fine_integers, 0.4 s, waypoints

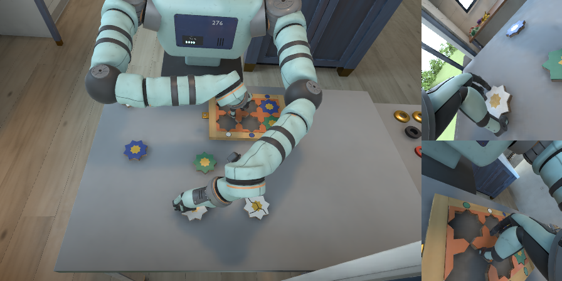R 327 115 884, 0 0 -100, -69 72 0, 17, tips 13 19 104, 13 59 105, 5 38 53. L 634 -20 870, 0 1 -100, -12 99 1, 42, tips 13 -2 99, 13 -76 100, 5 -36 62. Base. Camera 843 -24 1482, -56 7 -83, 1 100 7
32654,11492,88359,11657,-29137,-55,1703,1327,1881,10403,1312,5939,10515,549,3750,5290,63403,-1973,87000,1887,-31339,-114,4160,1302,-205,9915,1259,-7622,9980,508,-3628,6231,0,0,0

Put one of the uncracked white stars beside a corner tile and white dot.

32630,11434,88185,11797,-29125,-88,1598,1332,1783,10406,1313,6054,10527,547,3752,5281,63377,-2074,86601,1785,-31347,-30,3067,1305,-988,9021,1267,-6829,9131,510,-3607,6185,-35,-19,-2
